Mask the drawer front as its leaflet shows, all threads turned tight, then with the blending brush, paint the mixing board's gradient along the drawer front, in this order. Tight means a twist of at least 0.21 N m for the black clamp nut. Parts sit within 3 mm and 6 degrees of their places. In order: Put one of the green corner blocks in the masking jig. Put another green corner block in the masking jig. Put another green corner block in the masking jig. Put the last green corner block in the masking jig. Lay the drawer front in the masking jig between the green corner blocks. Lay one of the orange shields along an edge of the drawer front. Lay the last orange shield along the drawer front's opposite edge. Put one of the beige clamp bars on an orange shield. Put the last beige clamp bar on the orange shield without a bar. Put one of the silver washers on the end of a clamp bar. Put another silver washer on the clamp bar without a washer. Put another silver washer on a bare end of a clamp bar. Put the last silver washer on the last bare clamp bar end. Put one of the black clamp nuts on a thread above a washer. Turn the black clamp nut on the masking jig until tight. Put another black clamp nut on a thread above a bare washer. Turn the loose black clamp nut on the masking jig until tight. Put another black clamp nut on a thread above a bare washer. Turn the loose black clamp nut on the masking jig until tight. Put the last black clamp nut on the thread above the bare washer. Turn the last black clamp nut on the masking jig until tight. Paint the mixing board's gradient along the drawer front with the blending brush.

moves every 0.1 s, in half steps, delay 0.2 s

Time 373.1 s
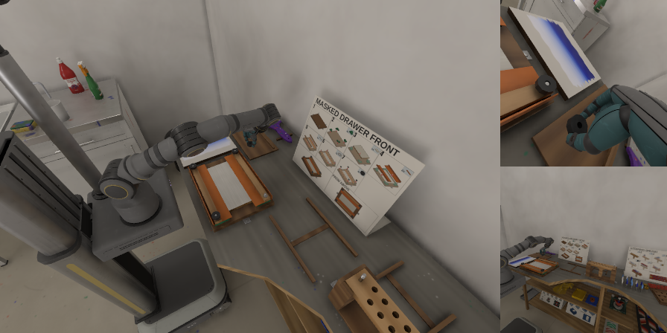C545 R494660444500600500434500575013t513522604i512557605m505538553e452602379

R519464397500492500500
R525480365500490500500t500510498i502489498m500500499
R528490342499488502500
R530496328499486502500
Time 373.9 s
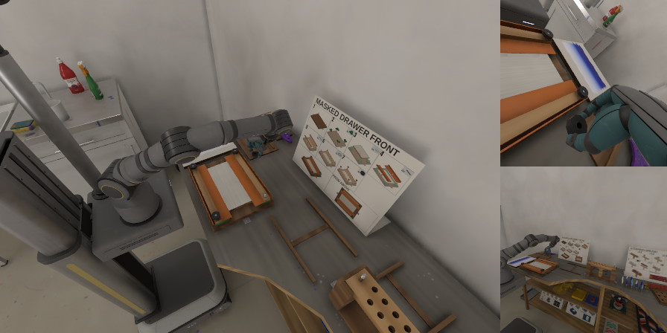C545 R500652413500600500428500570013t512521604i513557605m505538552e450597365

R525502355499488502500
R520506377499490502500
R515514409
R509520438497494500500
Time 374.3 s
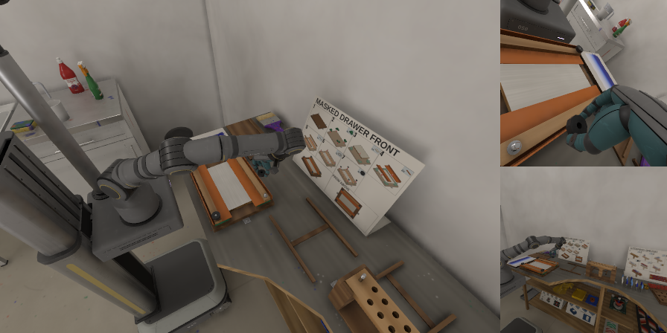C545 R504652388500600501423500564013t512521604i513557605m505538552e450599357

R505518465
R503512484498498499500
hold
hold
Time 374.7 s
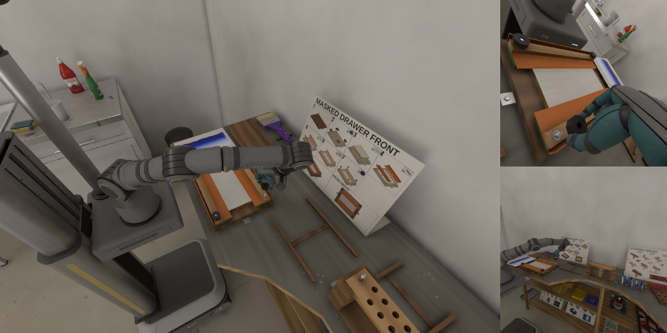C545 R506654376500600500421500562013t512521604i513557605m505538552e452603354

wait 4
R500498503
hold
hold
hold
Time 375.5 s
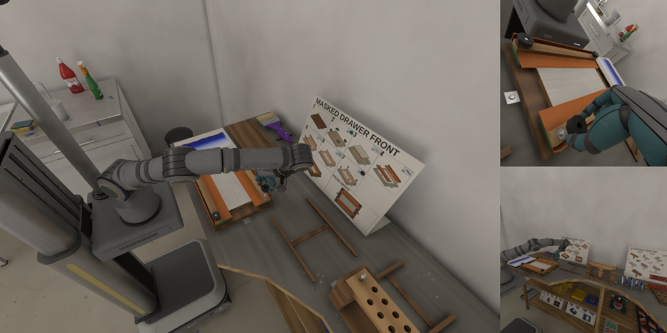C545 R507655375500600500421500562013t512521604i513557605m505538552e452603354

hold
R500502500
R499508502
R499512502
R499514502
R499514502
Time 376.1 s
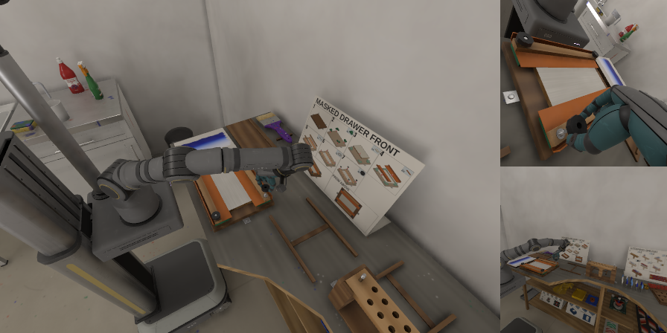C545 R506655375500600500421500562013t512521604i513557605m505538552e452603354

R499516502
R500516500
R500516500
R500512500
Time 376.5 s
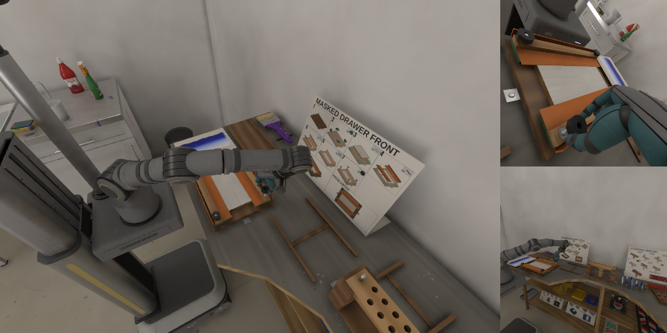C545 R506658376500600500421500562013t512521604i513557605m505538552e452604354

R500510500
R500508500t501511497i501490497
R500506500
R500504500
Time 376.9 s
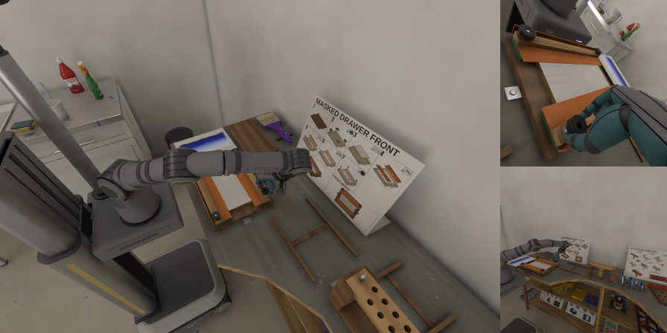C545 R506660376500600500421500562013t512521604i513557605m505538552e452604354

R500506500
R500506500
R500508500
R500508500
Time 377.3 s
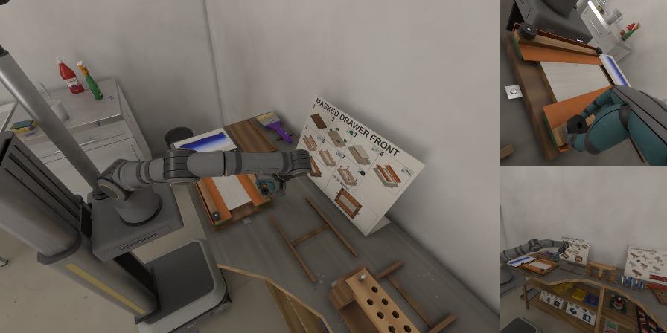C545 R506661376500600500421500562013t512522604i512557605m505538552e452604353

R500508500
R500508500
R500506500
R500504500
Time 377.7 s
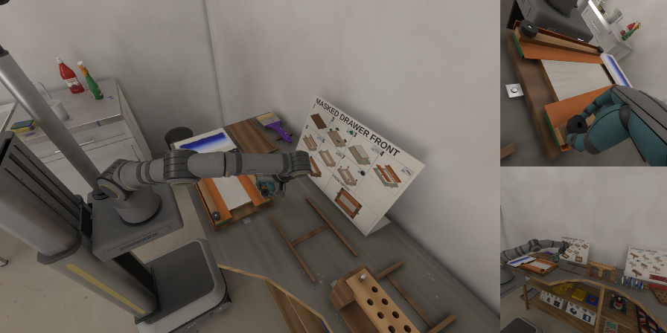C545 R506662376500600500421500562013t512522604i512557605m505538552e452605353

R500502500500514500500
R500502500500536500500
R500500500500564500500
R500500500500584500500e455450448
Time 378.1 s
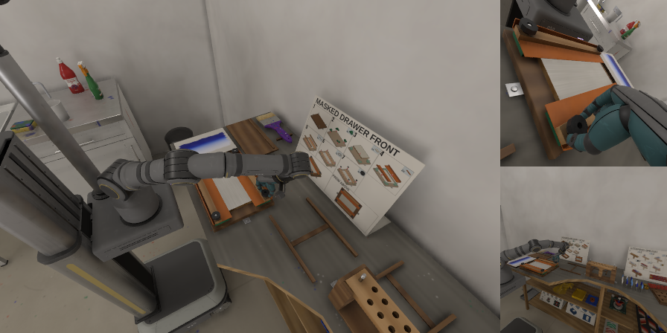C545 R506663376500600500423500564013t512521604i512557605m505538552e452605353

R501500498502578501500
R501500498502556501500
hold
hold
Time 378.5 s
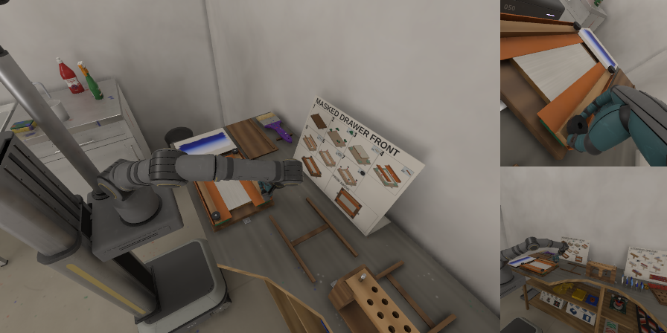C545 R506663376500600500452500588013t511522604i513557605m505538552e447599347

R500500500t503511498
hold
hold
Rt503510498i502491498
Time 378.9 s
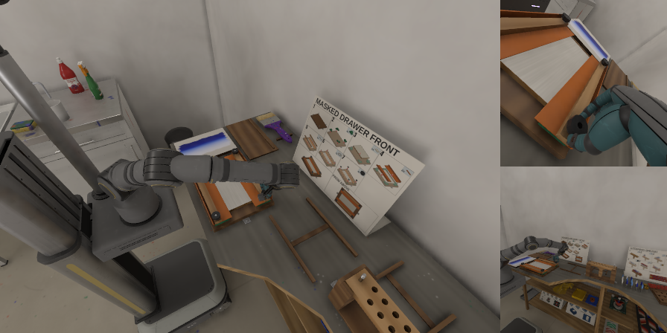C545 R506663376500600500459500591013t511522604i513557605m505538552e445597345

Rt501505499i500495499
Rt499500500i499500500
Rt500499500i500501500
Rt500498500i500502500
Rt500498500i500502500
Rt500497500i500503500
Rt501494500i500505500m500499504
Rt501495500i500504500m500498506
Rm500498506
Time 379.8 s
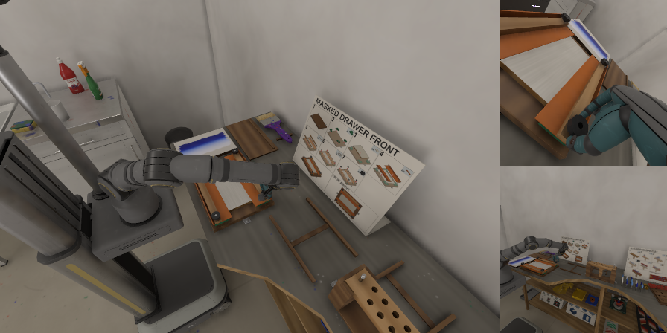C545 R506663376500600500460500591019t511518604i512561605m505538553e445597345

Rt501499500m500500505
R517498495m500501504
R543496486m500501503
R554496475
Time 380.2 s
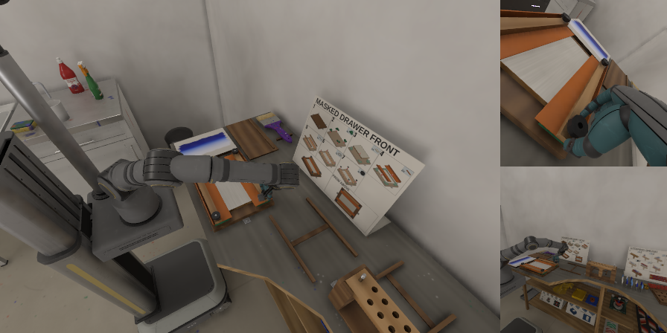C545 R506663376500600500460500591023t512514604i512564605m505536560e445597345

R548498467m500500501
R520500460
R490500456
R463498460
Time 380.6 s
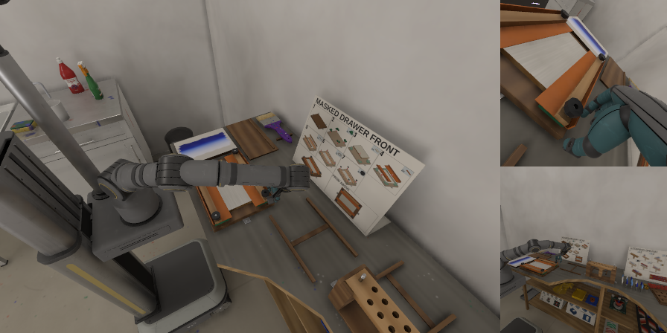C545 R513662372500600500460499591024t513514604i512565605m505536562e449603347

R443498469i501498500
R434500490
R445500514i501506501
R475502534i501507501
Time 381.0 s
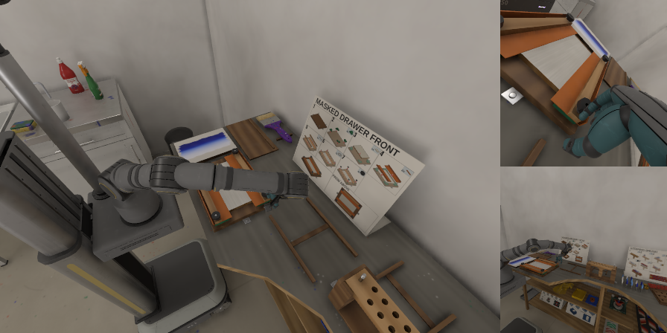C545 R509662366500600500460500592021t513514604i512559604m505536562e447601344

R509500543i501505501
R538500539i500504500
R557500531
R562500512i498501500
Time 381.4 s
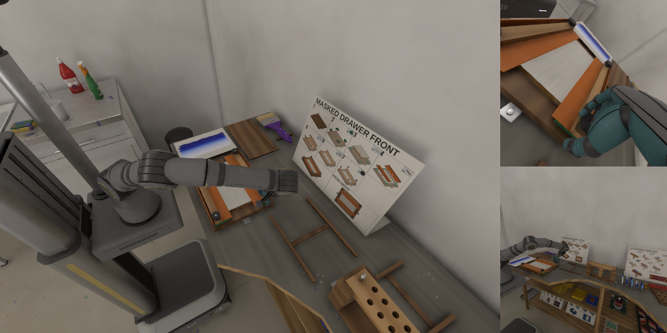C545 R505662370500600500459500591024t513514605i515565606m505536562e443596342

R550502489i498495500
R522502469i498493500
R490500458i499494500
R463500460i500494500
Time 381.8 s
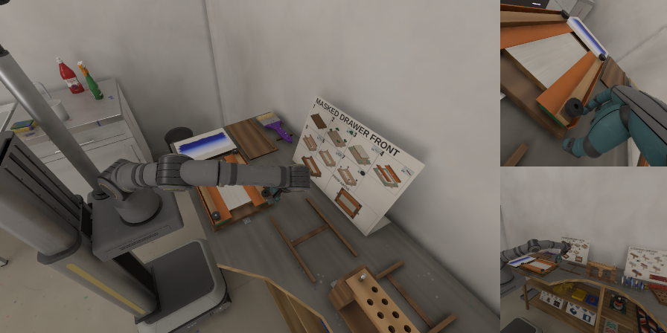C545 R513662372499600500459499591026t513514604i513569606m505536562e449603347

R442498470i500495500
R432500488i502496500
R443500513i501504500
R475502534i500506500
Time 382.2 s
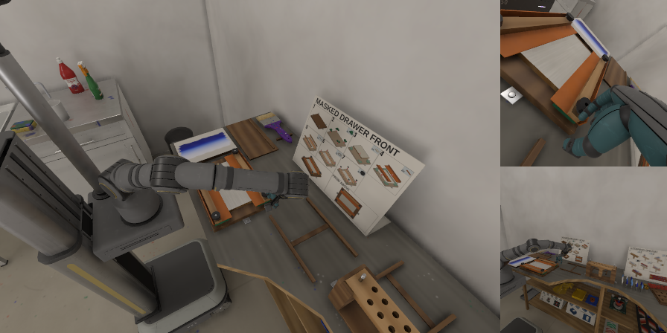C545 R510662366500600500460500592020t513514605i512558605m505536562e447601344

R510500542i500504500
R538500539i500503500
R560498531i499504500
R565500515i498503500
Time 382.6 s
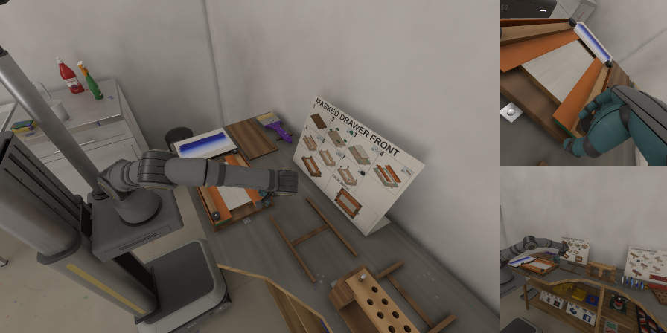C545 R505663370499600500459500591022t513514605i515561605m505536562e443596342

R554502490
R522502469i498493500
R490500458i498494500
R463498460
